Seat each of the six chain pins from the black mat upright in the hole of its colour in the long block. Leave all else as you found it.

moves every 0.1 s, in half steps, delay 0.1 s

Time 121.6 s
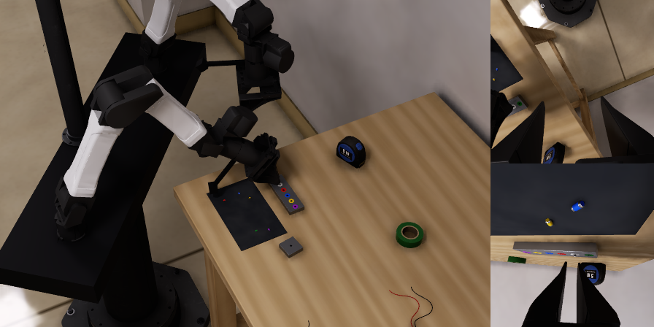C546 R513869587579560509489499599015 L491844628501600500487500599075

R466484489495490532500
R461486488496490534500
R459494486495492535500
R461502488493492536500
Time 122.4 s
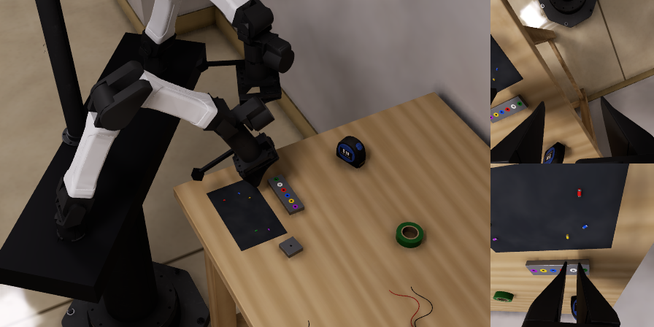C546 R497867582540591509477500597015 L491844628501600500487500599075

R460506491490490536500
R461506488490490536500
R458508495489488534500
R457508498491488533500
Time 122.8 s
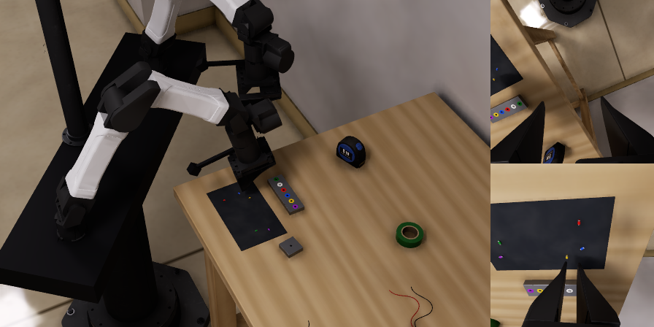C546 R490868580519598505472500596015 L491844628501600500487500599075

R462512494491490530500
R468514495491492526500
R476514497492494520500
R483514500495496513500
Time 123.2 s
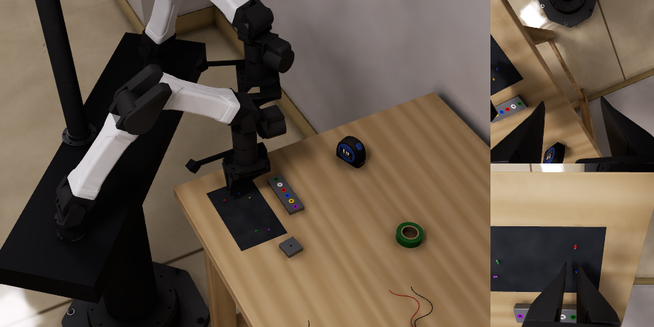C546 R483870579499600498465501594015 L491844628501600500487500599075

R490514500498496508500
R494516499499498506500
R497514499
R496512501499498503500
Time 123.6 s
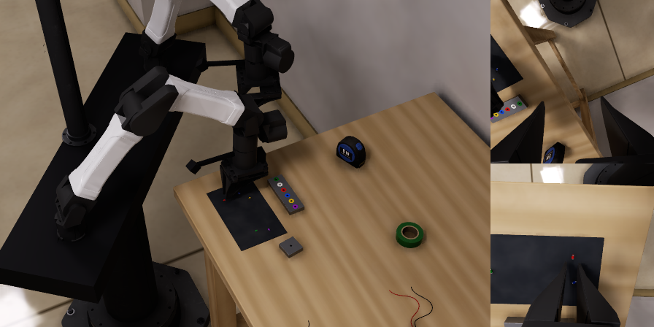C546 R481873578493600496464501593015 L491844628501600500487500599075

R496508501
hold
hold
hold
R497512499498500501500
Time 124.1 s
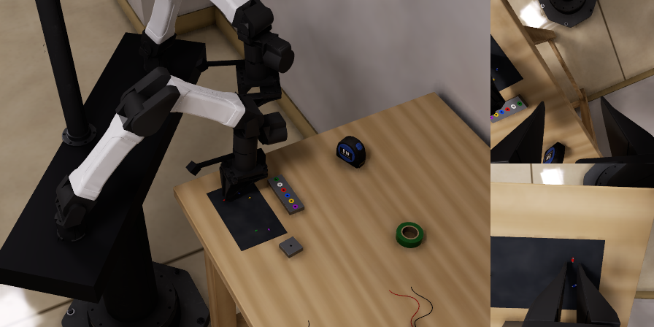C546 R480873578492600496463501593015 L491844628501600500487500599075

R500516500
R501516497
R499514498
R498510501498498501500
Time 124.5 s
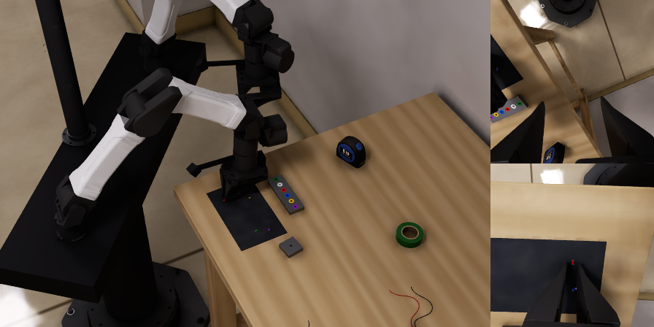C546 R480876578492600495463501593015 L491844628501600500487500599075

R501510497
R502510499
hold
hold
R502510499498500501493
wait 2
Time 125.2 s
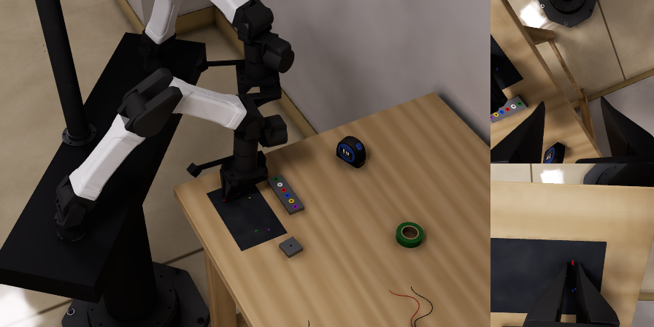C546 R480875578491599495464501593005 L491844628501600500487500599075

hold
R502510496497498499495
hold
R501512497
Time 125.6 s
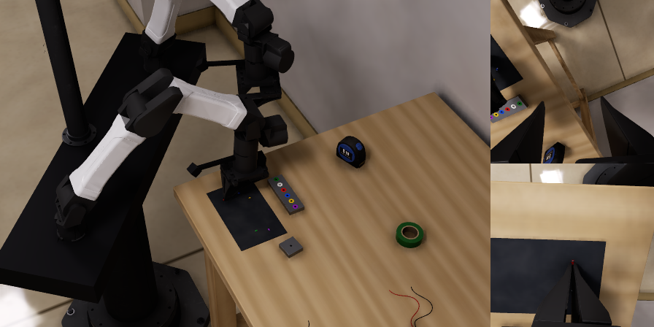C546 R480875578491599495463501593003 L491844628501600500487500599075

hold
hold
R499510496498500501510
R501510497497500499508
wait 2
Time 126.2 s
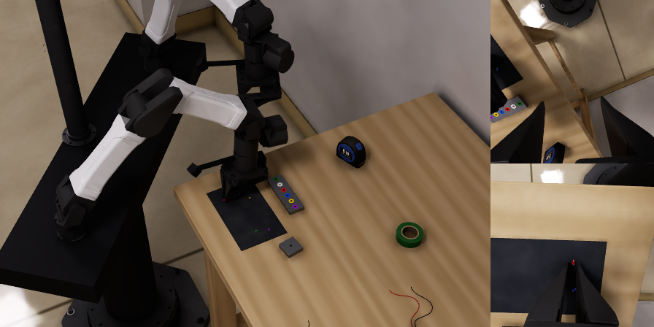C546 R481875578491599495463502593013 L491844628501600500487500599075

hold
hold
R499512498498500501497
hold
R501510497500500500495
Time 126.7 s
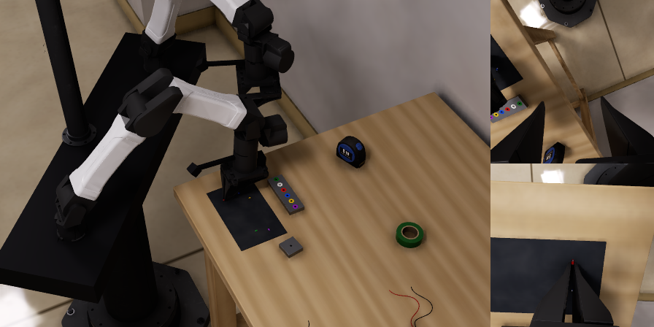C546 R480875578491599495463502593005 L491844628501600500487500599075

hold
R499512498
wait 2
R501488502499498498500
R505470504501498497500
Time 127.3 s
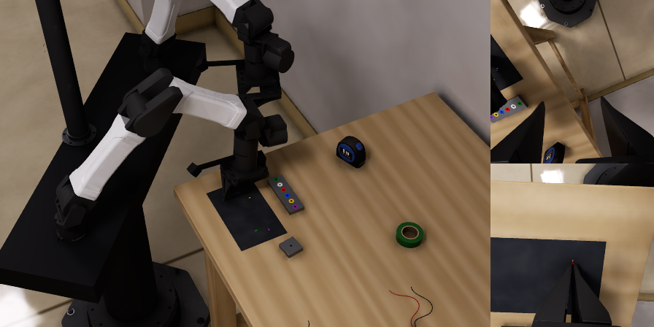C546 R480875578491599495463502593003 L491844628501600500487500599075

R518468502507502488500
R531474503511504478500
R541476506515506468500
R546478507515506465500
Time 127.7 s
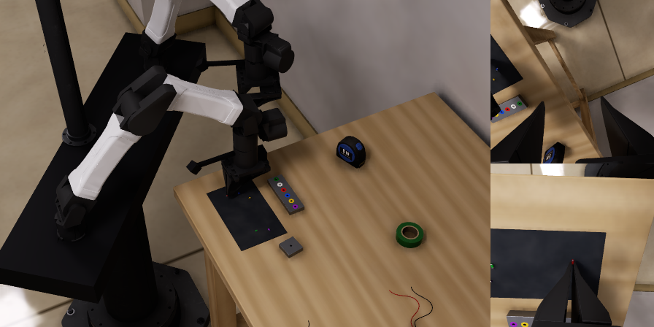C546 R485871579503600501465500594003 L491844628501600500487500599075

R546480507516506463500
R546484507516504463500
R543486507516504463500
R546486507516504463500
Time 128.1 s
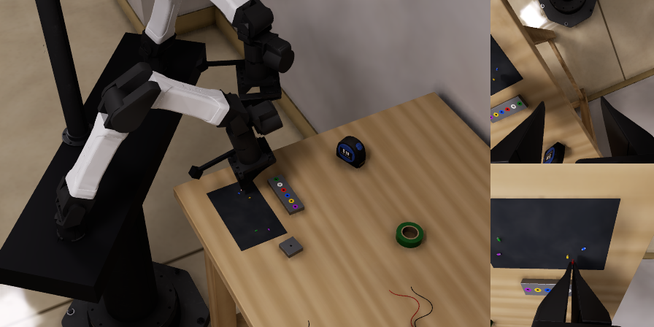C546 R493868580525596509468499595003 L491844628501600500487500599075

R546486507516502463500
R549488508515502461500
R548490506515502461500
R548492506515502461500
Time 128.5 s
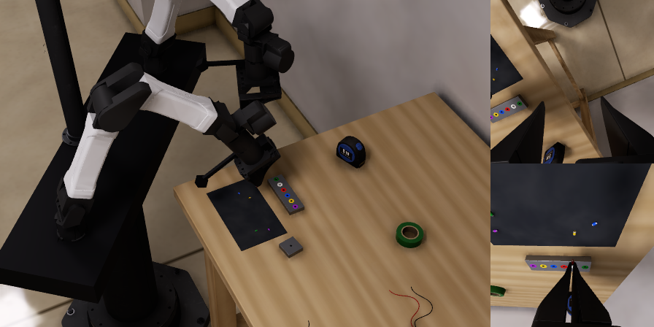C546 R502867582549585518469498595003 L491844628501600500487500599075

R547502505513504462500
R543510502511504463500
R538510503509502467500
R536508503508502473500
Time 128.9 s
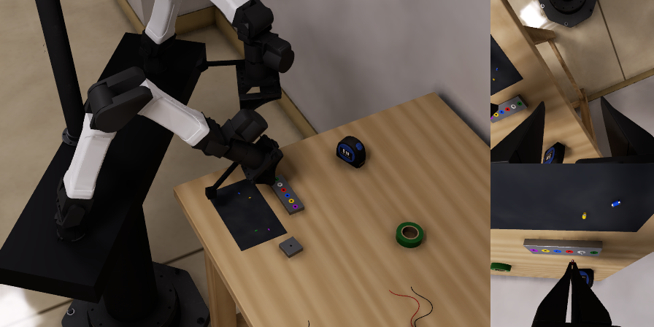C546 R511867583569569523471497596003 L491844628501600500487500599075

R528512503507502478500
R517516500504502485500
R509518499500502490500
R507518496
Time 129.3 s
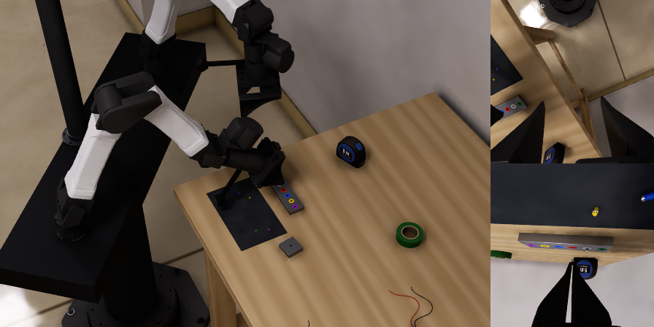C546 R516869584578557526471497596003 L491844628501600500487500599075

R504516495
R499514498500500500500
hold
hold
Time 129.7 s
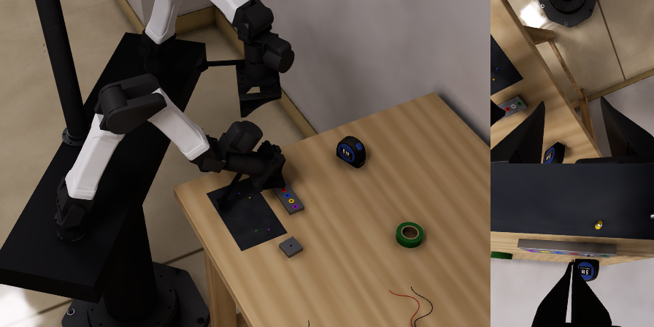C546 R517870584579556526471497596003 L491844628501600500487500599075

hold
R500510500500498500500
R499514503
R499516503501498502500
R501516497
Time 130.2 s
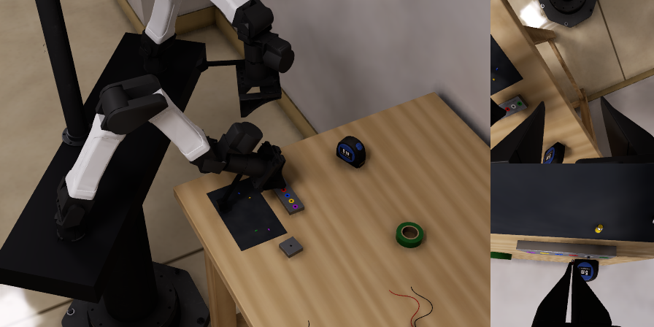C546 R517871584579555527470497595003 L491844628501600500487500599075

R500516500
R502518499499500498500
hold
hold
